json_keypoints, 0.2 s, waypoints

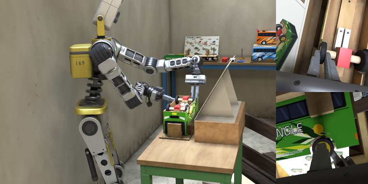R 424 80 131, 89 -34 -30, 36 93 0, 0. L 543 46 155, -14 -38 -91, -94 35 0, 11. Base. Camera 201 -2053 665, 1 98 -22, 100 -2 -4
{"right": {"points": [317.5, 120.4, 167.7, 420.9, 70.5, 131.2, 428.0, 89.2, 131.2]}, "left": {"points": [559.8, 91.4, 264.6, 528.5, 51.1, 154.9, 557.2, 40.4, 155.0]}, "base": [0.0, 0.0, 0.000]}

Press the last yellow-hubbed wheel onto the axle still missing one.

{"right": {"points": [316.7, 120.7, 167.5, 420.1, 70.7, 131.3, 427.2, 89.4, 131.3]}, "left": {"points": [560.6, 90.8, 265.6, 533.4, 49.1, 156.0, 552.1, 42.1, 155.8]}, "base": [-0.1, 0.1, 0.000]}
